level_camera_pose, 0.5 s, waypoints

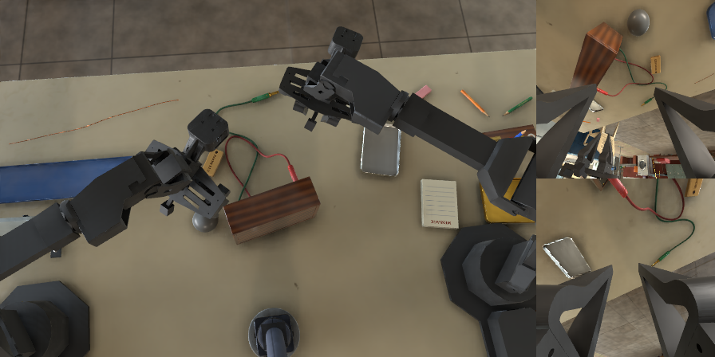R 87 777 375, -4 99 16, -93 -10 36, 29. L -108 749 228, 26 94 23, -77 5 64, 66. Camera 972, 0 95 30, 100 0 0
R522694344496599516407490536029 L473687307526594523423505564066

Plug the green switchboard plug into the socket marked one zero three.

R503712363492595529440472575029 L483700297550584522466496594066
